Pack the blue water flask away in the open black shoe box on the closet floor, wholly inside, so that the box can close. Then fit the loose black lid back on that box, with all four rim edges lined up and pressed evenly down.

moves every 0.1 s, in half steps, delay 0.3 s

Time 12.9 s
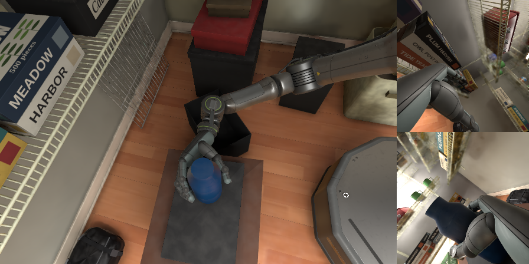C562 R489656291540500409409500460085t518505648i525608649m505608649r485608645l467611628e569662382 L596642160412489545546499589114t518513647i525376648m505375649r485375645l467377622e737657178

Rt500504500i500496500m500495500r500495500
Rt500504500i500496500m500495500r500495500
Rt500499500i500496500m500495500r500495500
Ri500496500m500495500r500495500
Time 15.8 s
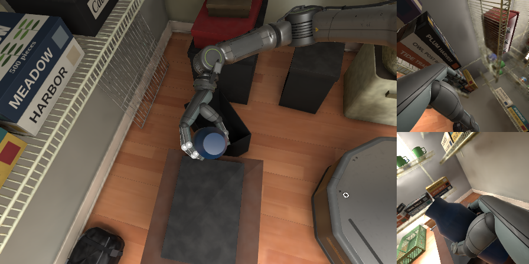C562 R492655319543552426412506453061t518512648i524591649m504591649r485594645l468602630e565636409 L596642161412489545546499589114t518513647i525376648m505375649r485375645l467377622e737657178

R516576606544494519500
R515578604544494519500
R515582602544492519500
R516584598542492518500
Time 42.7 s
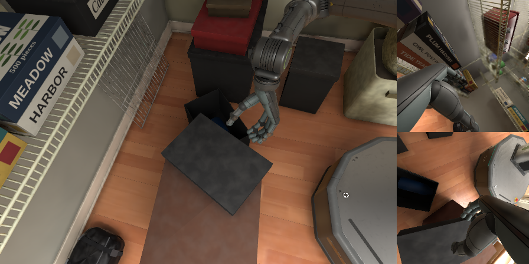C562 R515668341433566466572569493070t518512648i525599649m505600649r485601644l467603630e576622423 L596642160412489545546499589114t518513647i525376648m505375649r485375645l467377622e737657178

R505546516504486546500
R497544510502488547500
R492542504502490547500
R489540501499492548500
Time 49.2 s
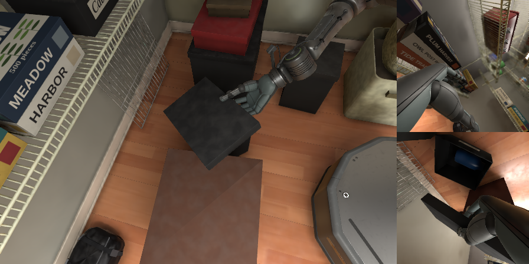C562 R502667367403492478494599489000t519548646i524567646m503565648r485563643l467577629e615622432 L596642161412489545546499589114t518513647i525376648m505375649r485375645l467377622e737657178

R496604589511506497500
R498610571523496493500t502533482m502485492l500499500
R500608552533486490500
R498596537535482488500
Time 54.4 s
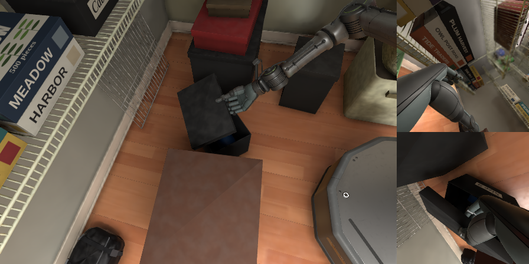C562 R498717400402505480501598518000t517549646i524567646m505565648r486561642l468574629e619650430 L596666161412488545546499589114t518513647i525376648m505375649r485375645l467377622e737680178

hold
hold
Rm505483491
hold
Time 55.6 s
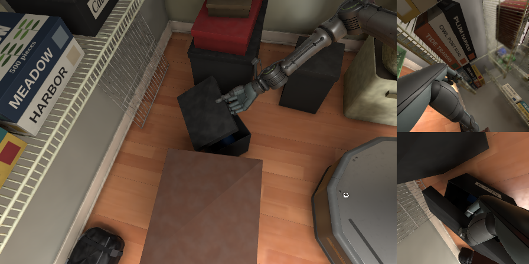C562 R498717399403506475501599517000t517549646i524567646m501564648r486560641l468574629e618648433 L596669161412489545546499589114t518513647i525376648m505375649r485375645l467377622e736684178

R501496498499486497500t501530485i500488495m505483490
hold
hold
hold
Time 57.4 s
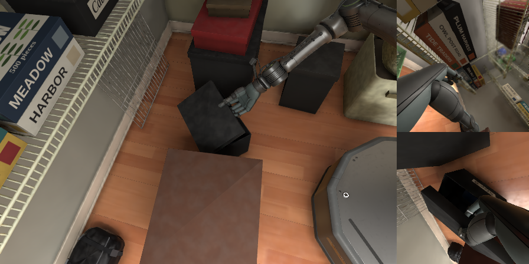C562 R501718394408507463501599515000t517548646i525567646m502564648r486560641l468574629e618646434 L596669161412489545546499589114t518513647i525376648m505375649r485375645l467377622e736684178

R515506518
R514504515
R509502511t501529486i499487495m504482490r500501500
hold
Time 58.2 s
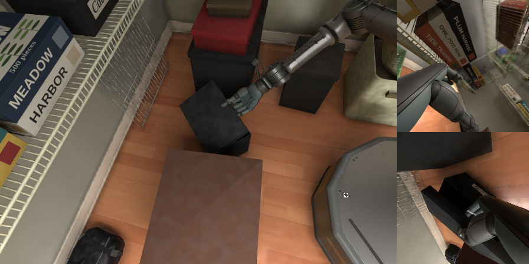C562 R504722397408506460498598520000t518548646i524566646m507564648r486560641l468574629e621648433 L596669161412489545546499589114t518513647i525376648m505375649r485375645l467377622e736684178

Rm500486492
R497494501499504491500t500516494i500494498m500493497
R496490501494512475500t500499500i500499500m501500500
R493484502490518461500i500501500m501501500l500501500
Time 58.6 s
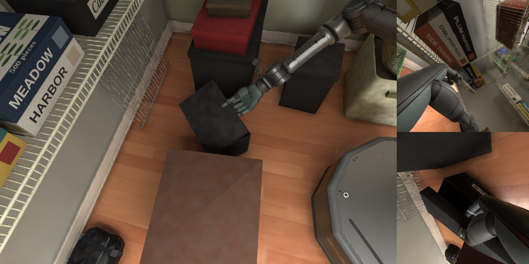C562 R504722397408506460498598520000t516548646i524566645m506565648r486562642l468574629e621648433 L596669161412489545546499589114t518513647i525376648m505375649r485375645l467377622e736684178

R496482501488522452500r500501500
R499486504491522451500t500500499i500501500m500501500r500502500l500502500
R503494503499520451500i500501500m500502500r500502500l500502500
R507502504505518453500t501497499i500505500m500506500r500506500l500505500
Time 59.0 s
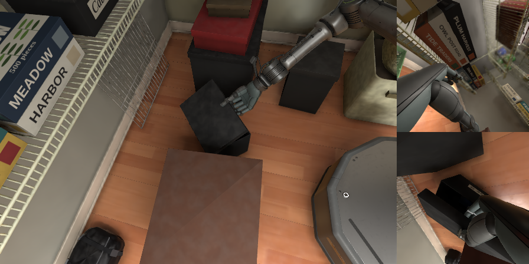C562 R503721398408518466513598515003t516545647i524567646m506565648r486562642l468574629e617643435 L596669161412489545546499589114t518513647i525376648m505375649r485375645l467377622e736684178

R509508505509516454500t502490500i500514502m499512500r500512501l499507500
R512510508510514457500t503485501i501522503m499514501r500512501l499512500
R512508508510508463500t503482501i501520503m499514501r500513502l500515500
R512508508509504467500t501486501i501515501m500513501r500514501l500516499
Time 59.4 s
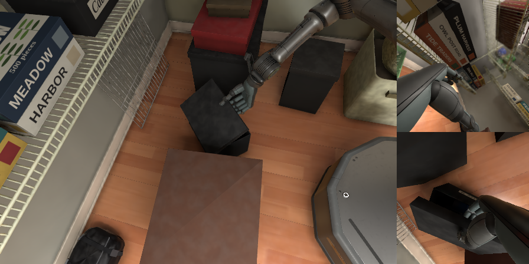C562 R504722399412542476540591511012t515540647i524571646m506569648r486567642l468580630e606634437 L596669161412489545546499589114t518513647i525376648m505375649r485375645l467377622e736684178

R513510506507502471500t500493500i500507500m500509500r500513501l501512499
R515508507504500476500t500499500i500502500l500505500
R516508509504500482500t500501500i500499500r499505500l500497501
R519506513502500488500i500498500r500501500l499494501
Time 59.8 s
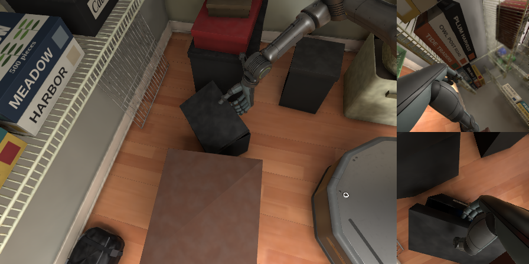C562 R506724401422560483559580514051t518522648i525594649m505587649r486585644l467597629e600635436 L596669161412489545546499589114t518513647i525376648m505375649r485375645l467377622e736684178

R522504511502500492500i500497500l500494501
R529502514502500492500i500497500l500496500
R538496519502500492500i500497500r500499500l500497500
R538494519502500492500i500497500
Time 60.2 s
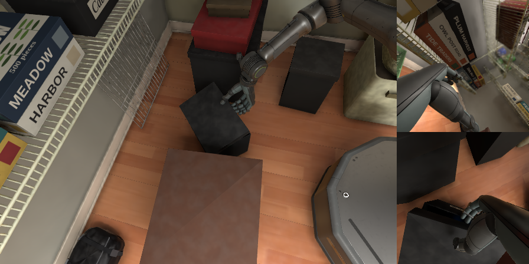C562 R509726402429568484566573515052t518522648i525594649m505590649r485592645l467596630e598636435 L596669161412489545546499589114t518513647i525376648m505375649r485375645l467377622e736684178

R527492515
R515496507
hold
hold
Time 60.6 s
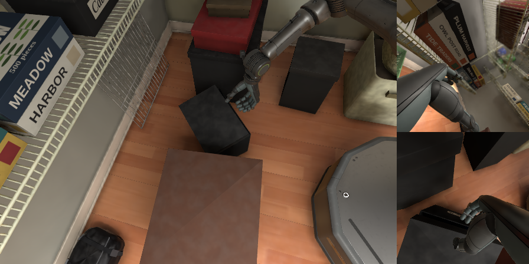C562 R515726405431571485569570516051t518522648i525590649m505590649r485590645l467593630e599632436 L596669161412489545546499589114t518513647i525376648m505375649r485375645l467377622e736684178

hold
R498474499501502496500
R492452498500502494500
R461446483500502494500
R429458466500502494500
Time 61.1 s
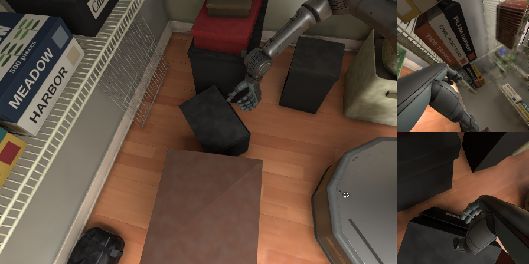C562 R516726406432572485570570516050t518522648i525590649m505590649r485590645l467593630e599630437 L596669161412489545546499589114t518513647i525376648m505375649r485375645l467377622e736684178

R400480453
R389494447
R385504446
R387506446
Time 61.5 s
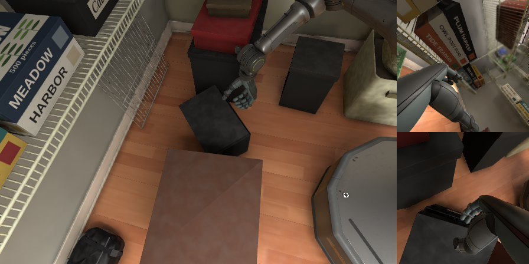C562 R509719403435574486573567515050t518522648i525590649m505590649r485590645l467593630e593625437 L596669161412489545546499589114t518513647i525376648m505375649r485375645l467377622e736684178

R404512452
R428518464
R457526478
R478532489
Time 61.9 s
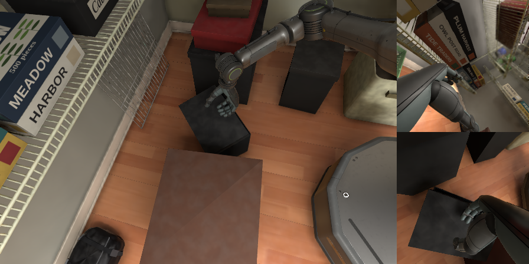C562 R490720394435575486573566515050t518522648i525590649m505590649r485590645l467593630e582646427 L596669161412489545546499589114t518513647i525376648m505375649r485375645l467377622e736684178

R497526497
R508514502
R515508507
R518506510m499506502
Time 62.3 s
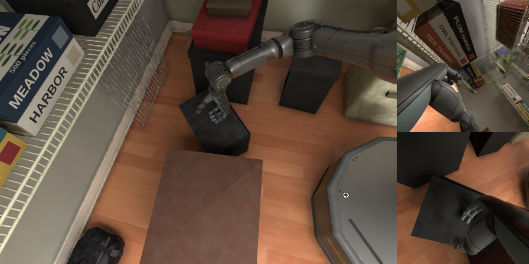C562 R483724391435575486573566515049t518522648i525590649m505588648r485590645l467593630e575657418 L596669161412489545546499589114t518513647i525376648m505375649r485375645l467377622e736684178

R520504511m499508502
R522502511m500511502
R522502511m500512502
R523502512m500514502
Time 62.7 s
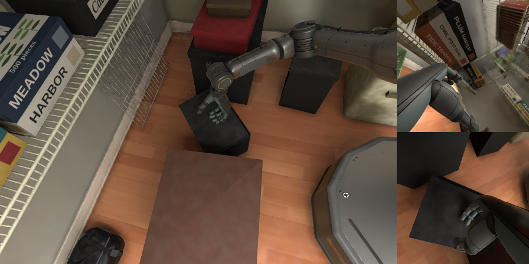C562 R484725391435575486573566515046t518522648i525589649m505582648r485590645l467593630e576658418 L596669160412489545546499589114t518513647i525376648m505375649r485375645l467377622e736684178

R522504511m500515503
R522504511m500516503
Rm500516503
R513506506m500516502
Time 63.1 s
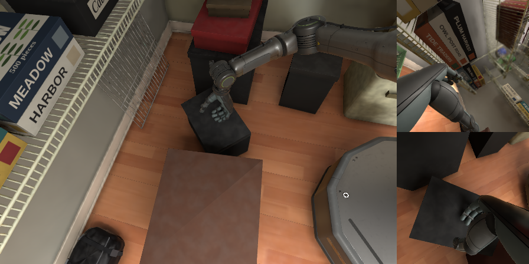C562 R487725393435575486573566515047t518522648i525589649m505584648r485590645l467593630e578656421 L596669161412489545546499589114t518513647i525376648m505375649r485375645l467377622e736684178

Rm500517502
hold
Rm500518502
Rm500518502
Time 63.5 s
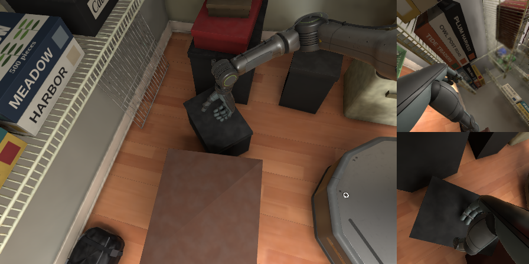C562 R489725393435575486573566515048t518522648i525589649m505585649r485590645l467593630e580654422 L596669160412488545546499589114t518513647i525376648m505375649r485375645l467377622e736684178

Rm501519502
hold
Rm500519501
Rm500519501
hold
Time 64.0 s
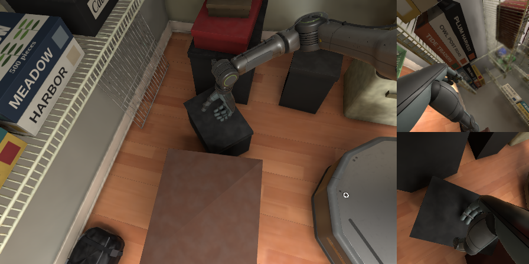C562 R489724393435575486573566515048t518522648i525589649m505587649r485590645l467593630e580654422 L596669160412488545546499589114t518513647i525376648m505375649r485375645l467377622e736684178

Rm500506501
Rm500491500
R502498501m500488499
Rm500489499
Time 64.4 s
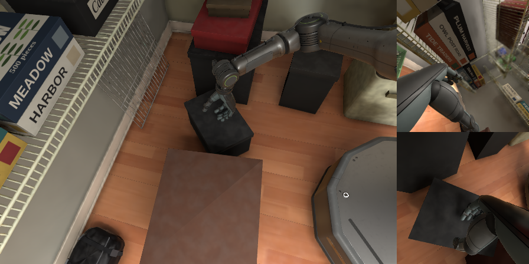C562 R490726394435575486574566515056t518522648i525589649m505603650r485590645l467593630e580655422 L595669161412489545546499589114t518513647i525376648m505375649r485375645l467377622e736684178

R500502500
R500510500
R500518500
R502522501
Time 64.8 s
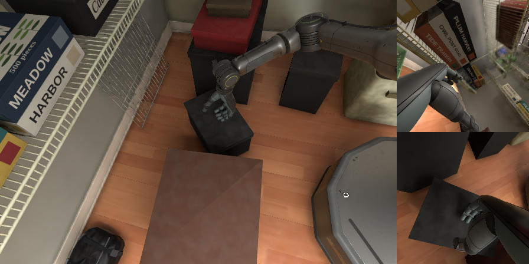C562 R490726394435575486573566515051t518522648i525589649m505591649r485590645l467593630e581655422 L596669161412489545546499589114t518513647i525376648m505375649r485375645l467377622e736684178

R502516501
R500512500
Rm500505501
Rm499507501
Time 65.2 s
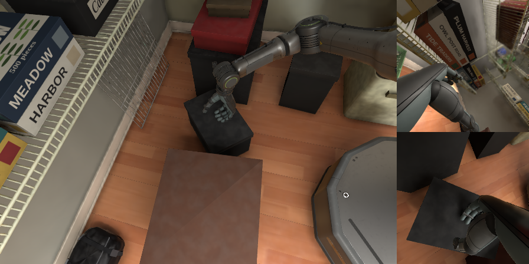C562 R490728394435575486573566515048t518522648i525589649m505586649r485590645l467593630e581656421 L596669161412489545546499589114t518513647i525376648m505375649r485375645l467377622e736684178

Rm499508501
Ri500502501m499509502
R498498499m499510502
R500478500i500503501m500511502
R500452500m500511502
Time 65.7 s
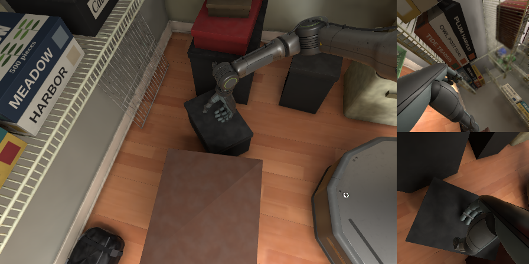C562 R490729394436575486574566515047t518522648i525588649m505585648r485590645l467593630e581657421 L596669160412488545546499589114t518513647i525376648m505375649r485375645l467377622e736684178

R500418500i500501500
R500390500i500499499m500498500
R500372500m500495499 L503500499
R501366498m500494499
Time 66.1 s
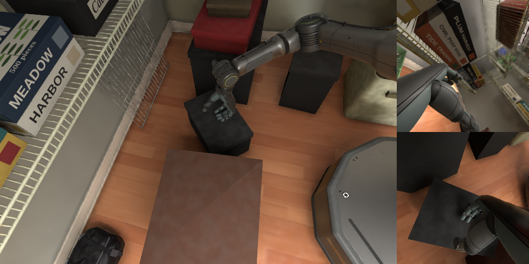C562 R490725394435575486573566515053t518522648i525591650m505595650r485590645l467593630e580655422 L596669161412489545546499589114t518513647i525376648m505375649r485375645l467377622e736684178

R501368498
R501384498
R501410498
R500440500
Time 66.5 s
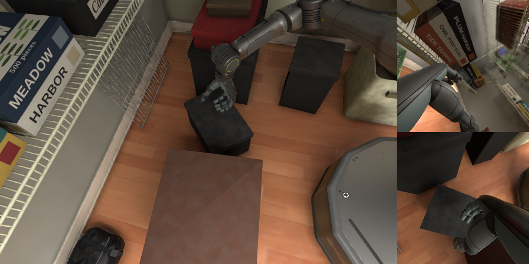C562 R489705394435575487573567515050t518522648i525590649m505591649r485590645l467593630e578636429 L596669161412489545546499589114t518513647i525376648m505375649r485375645l467377622e736684178

R500466500
hold
hold
hold
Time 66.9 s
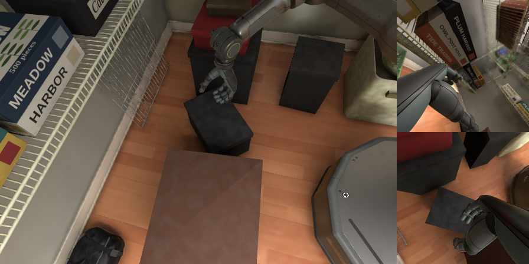C562 R489691394435575487573566515050t518522648i525590649m505590649r485590645l467593630e575615432 L596669160412489545546499589114t518513647i525376648m505375649r485375645l467377622e736684178

hold
hold
R503498499
hold
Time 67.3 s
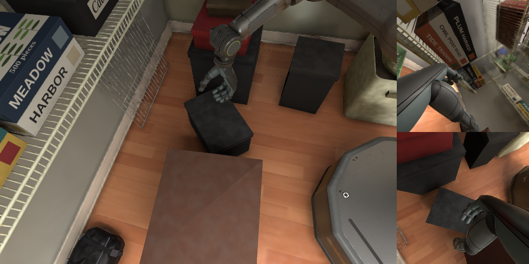C562 R489690394435575486573566515050t518522648i525590649m505590649r485590645l467593630e575612432 L596669161412489545546499589114t518513647i525376648m505375649r485375645l467377622e737684178

hold
hold
hold
hold
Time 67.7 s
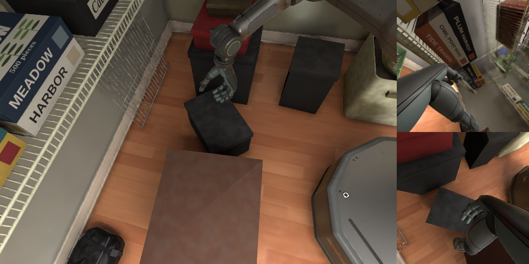C562 R489690394435575486573566515050t518522648i525590649m505590649r485590645l467593630e575612432 L596669161412489545546499589114t518513647i525376648m505375649r485375645l467377622e737684178

hold
hold
hold
hold
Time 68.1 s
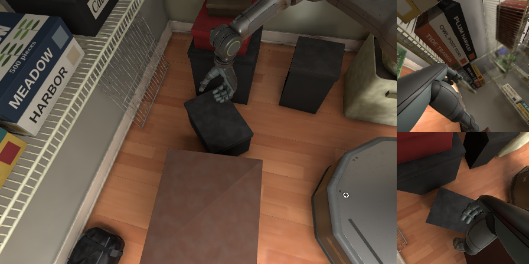C562 R489690394435575486573566515050t518522648i525590649m505590649r485590645l467593630e575612432 L596669161412489545546499589114t518513647i525376648m505375649r485375645l467377622e737684178

done
